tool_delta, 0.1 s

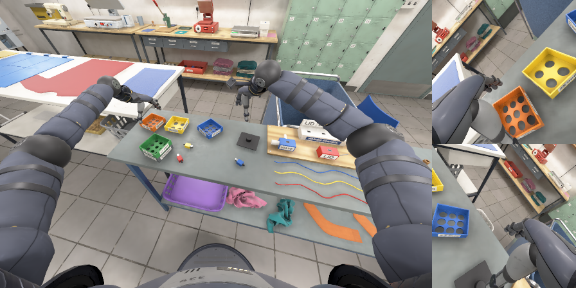R 114 374 524, 1 100 0, -19 1 98, 96, tips 15 -12 123, 21 106 124, 4 106 125, -13 107 122, -28 104 102. L -337 456 602, 0 100 -1, -46 -1 -89, 96, tips 15 17 120, 21 -111 121, 4 -112 122, -12 -112 118, -28 -109 99. Camera 1387, 0 75 66, 100 0 0

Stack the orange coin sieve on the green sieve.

R500499499 L497499507501499500500t500500500m500500500r500500500l500500500
